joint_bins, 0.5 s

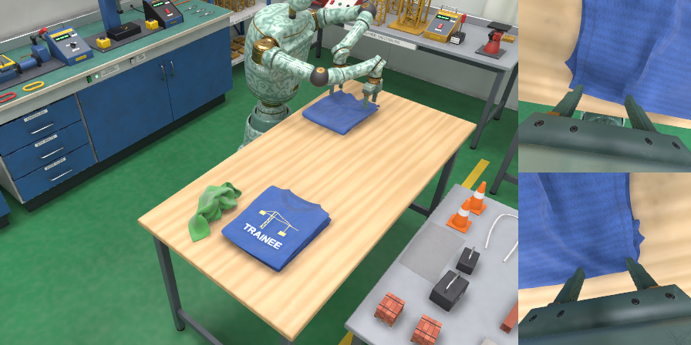R joints 93 3 -78 61 114 -117 -76, 594 -3 861, 0 0 -100, 14 99 0, 75. L joints 123 13 -115 118 120 -75 112, 391 26 861, 0 0 -100, -13 -99 0, 75. Torso joints 223. Base. Camera 1237 -1895 2033, -44 62 -65, 82 57 -1

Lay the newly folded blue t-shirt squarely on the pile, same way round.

125 128 128 128 124 131 126 173 124 126 126 127 123 130 129 175 128 128 128 128
